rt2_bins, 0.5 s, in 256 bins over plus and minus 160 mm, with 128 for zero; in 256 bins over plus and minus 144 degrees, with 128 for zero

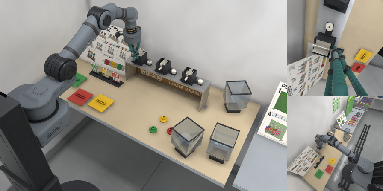R 748 1 219, 14 1 -99, -49 -87 -8, 11. Base. Camera -335 -767 1164, 61 40 -69, 54 -84 -1

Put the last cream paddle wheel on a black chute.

0 128 128 111 128 128 128 255 128 128 128
